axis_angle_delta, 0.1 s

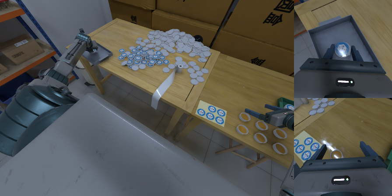R 655 -304 78, 56 54 -63, 71 -71 2, 110. L 561 873 44, 41 53 -74, 79 -61 0, 53. Camera 112 40 602, 45 29 -84, 55 -84 0

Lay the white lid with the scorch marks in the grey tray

right position: 0.0 0.0 0.0; rotation: 0.69 -0.73 -0.03 0.1
left position: 0.0 0.0 -2.0; gripper: 4.4
